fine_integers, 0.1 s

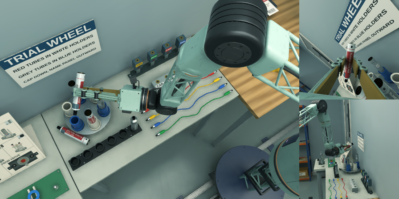R 742 729 1188, 64 77 -3, 43 -39 -81, 30. Base. Camera 263 751 2099, 31 -24 -92, -53 -85 4
74182,72862,118774,-17009,598,-10015,2980,0,0,0

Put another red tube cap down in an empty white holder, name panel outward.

77477,69600,117581,-17191,-4199,-11666,2863,6,1,-1
